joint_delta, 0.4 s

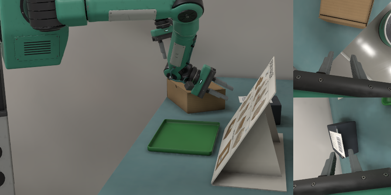R joints 93 15 -135 94 -153 82 45, 708 -166 980, 81 -39 -43, -39 18 -90, 30. L joints 88 49 -98 96 87 -67 -44, 652 255 1045, 17 -16 -97, -98 0 -18, 40. Torso joints 765. Base. Camera -114 -1681 1475, 31 91 -29, 95 -33 -2

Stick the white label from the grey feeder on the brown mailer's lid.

R479488475430468463512496 L501500500501500499501500 B500500500
